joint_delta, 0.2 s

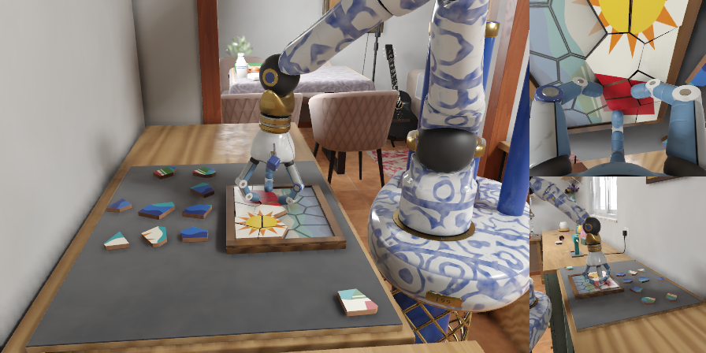R joints -8 24 -85 130 32 47 0, 190 -316 32, 0 -9 -100, -13 -99 9, 43, tips 0 -31 133, 25 14 132, -25 14 132. Torso joints 469. Base. Camera 941 0 407, -85 -37 -37, -39 92 0

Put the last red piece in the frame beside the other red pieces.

R496499495499498503502485t500501500i499500500m501500500 B500500500
